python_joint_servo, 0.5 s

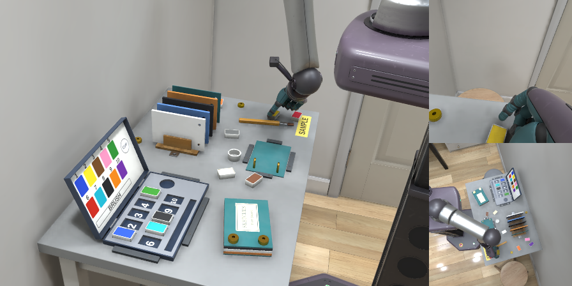R joints 33 90 -6 105 18 -58 58, 369 -293 31, 50 -4 -87, -7 -100 0, 34, tips 15 13 125, 15 80 126, 7 44 74, -10 40 66, -21 39 60. Torso joints 903. Base. Camera 27 931 705, 34 -77 -54, -90 -43 4
arm.servo_j([0.577, 1.567, -0.103, 1.833, 0.311, -1.009, 1.008])
arm.gripper.move(0.034)
arm.move_thumb(0.015, 0.013, 0.125)
arm.move_index(0.015, 0.080, 0.126)
arm.move_middle(0.007, 0.044, 0.074)
arm.move_ring(-0.010, 0.040, 0.066)
arm.move_little(-0.021, 0.039, 0.060)
torso.move(0.903)
base.move(0.000, 0.000, 0.000)

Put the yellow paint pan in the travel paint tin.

arm.servo_j([0.580, 1.602, -0.102, 1.798, 0.315, -1.013, 1.007])
arm.move_index(0.015, 0.081, 0.126)
